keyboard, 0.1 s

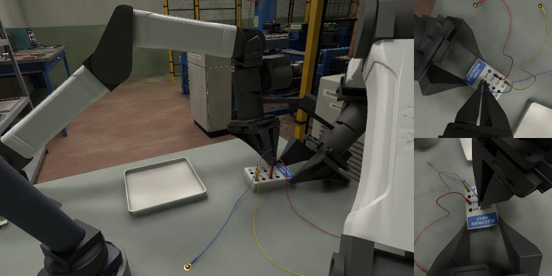R 157 290 435, -64 75 -15, -20 2 98, 60. L 126 266 438, 13 95 -27, -82 -5 -57, 5. Camera 313, -2 43 90, 100 4 0

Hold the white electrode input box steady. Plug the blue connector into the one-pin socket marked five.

R> x10 L> f1 x5
